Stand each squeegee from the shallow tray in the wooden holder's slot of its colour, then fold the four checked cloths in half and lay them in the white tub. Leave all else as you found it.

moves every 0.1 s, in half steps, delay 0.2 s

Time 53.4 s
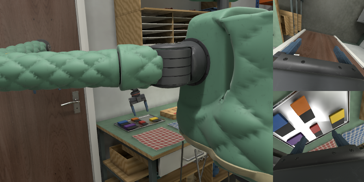C512 R501620628524596485591483537087e613541618 L383553527500600500417500444110e391513401

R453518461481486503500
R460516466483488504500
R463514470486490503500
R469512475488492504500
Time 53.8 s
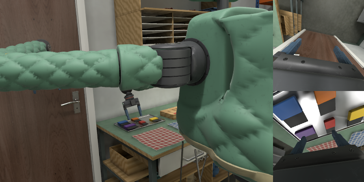C512 R491624620523594475588491547087e602546615 L383553527500600500417500444110e391513401

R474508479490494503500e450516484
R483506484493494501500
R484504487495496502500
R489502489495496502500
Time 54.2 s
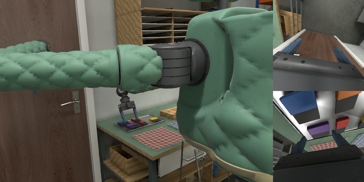C512 R483628615523591467584498553087e595550613 L383553527500600500417500444110e391513401

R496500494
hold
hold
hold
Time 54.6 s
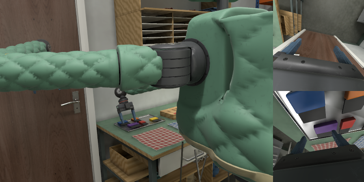C512 R481628613524591465583500556087e591551612 L383553527500600500417500444110e391513401

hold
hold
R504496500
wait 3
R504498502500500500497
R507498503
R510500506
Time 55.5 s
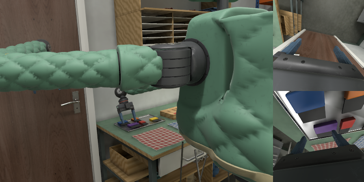C512 R481628613523591465583500556087e592552612 L383553527500600500417500444110e391513401

R512500507
R514500508
R512498507
R512498507
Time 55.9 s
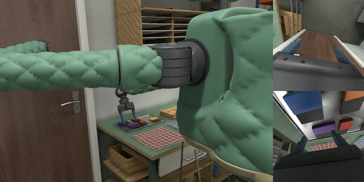C512 R482629614524591465583500556084e593552612 L383553527500600500417500444110e391513401

R511500505
R511500505
R510500506
R512498507
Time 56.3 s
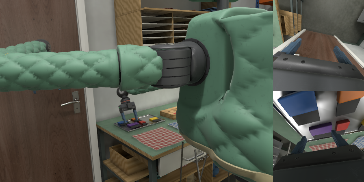C512 R484629616524591465583500556084e594552612 L383553527500600500417500444110e391513401

R512500507500498500500
R511502505
R507506503
R504508500
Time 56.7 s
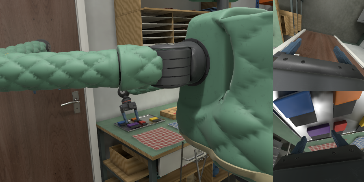C512 R486630617524591465583500556084e596552613 L383553527500600500417500444110e391513401

R503508499
R503508499
R502506501
R503506499
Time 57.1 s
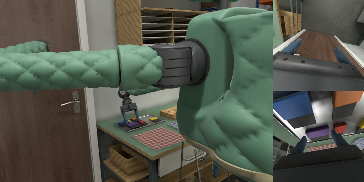C512 R487632618524591465583500556084e596553612 L383553527500600500417500444110e391513401

R503504499e481504492
R503506499e477504493
R502504501
R503506499
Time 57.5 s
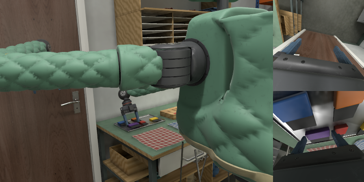C512 R487634617524591465583500556084e596554612 L383553527500600500417500444110e391513401

R503504499
R503504499
R503506499
hold
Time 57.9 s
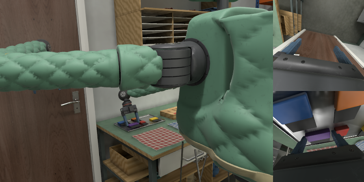C512 R487635618524591465583500556084e595554612 L383553527500600500417500444110e391513401

hold
hold
R503498499499500502460
R503498499499500502460
R503498499500500500460
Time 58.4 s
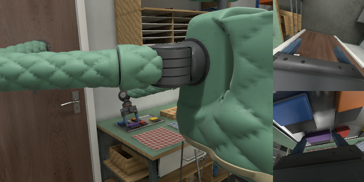C512 R487637618524591465583500556084e595555612 L383553527500600500417500444110e391513401

R502496501500500500460
R502496501500500500490
R503496499500500500490
R503496497500500500490
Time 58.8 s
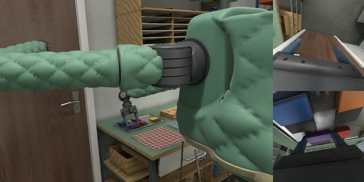C512 R487637618524591465583500556079e595555612 L383553527500600500417500444110e391513401

R503496499
hold
hold
hold
hold
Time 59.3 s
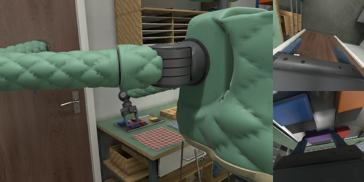C512 R487637618524591465583500556079e595555612 L383553527500600500417500444110e391513401

hold
R503494499
R503490497
R503482497
R504474495
R507466494
R507460494
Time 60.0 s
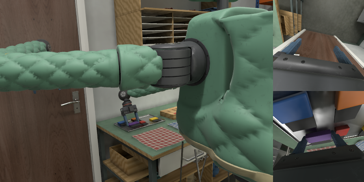C512 R487635617524591465583500556079e596554612 L383553527500600500417500444110e391513401

R507458494
R508462497503502499500e493484501
R509468499510506497500e492480503
R510472506516512498500e496478505
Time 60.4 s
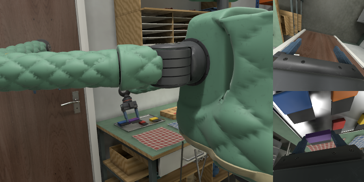C512 R488627616524591465583500556079e598551613 L383553527500600500417500444110e391513401

R517474511521516496500
R525474519526518495500
R533474524528520496500
R543476528528520496500
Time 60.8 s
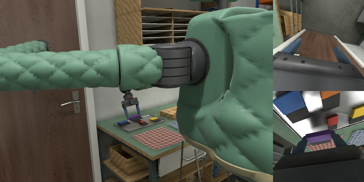C512 R490623617523593473587493549079e601546615 L383553527500600500417500444110e391513401

R550476536528520494500
R556476538528520494500
R561480542528520494500e529474508
R566482544528520494500e534472507
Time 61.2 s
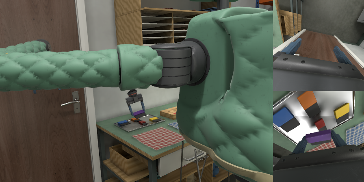C512 R499617625524597491593480531079e609540618 L383552527500600500417500444110e391513401

R567480547528520494500
R574484547528520494500
R575484550528520494500
R577486551528522494500
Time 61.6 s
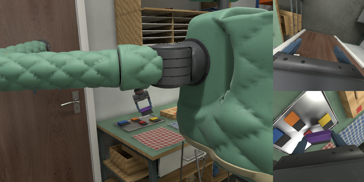C512 R512614634528596507595472512079e620533620 L383553527500600500417500444110e391513401

R575486550528520494500e534484501
R577488551528520494500e532486500
R575490550530520495500e526490500
R575492550530520495500
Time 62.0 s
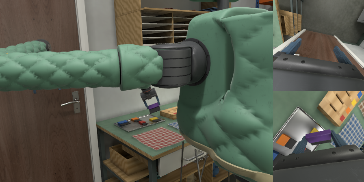C512 R528612645534592522594468492079e631529620 L383552527500600500417500444110e391513401

R570492546528520494500
R568494545526520493500
R570496546528520494500
R568494545528518496500
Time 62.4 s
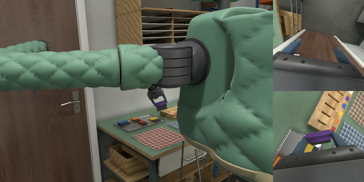C512 R543610655541584535590468471079e640527620 L383553527500600500417500444110e391513401

R568496545526518495500e512502498
R570498546526518495500e512500498
R571498548526518495500e512500498
R572500546526518495500
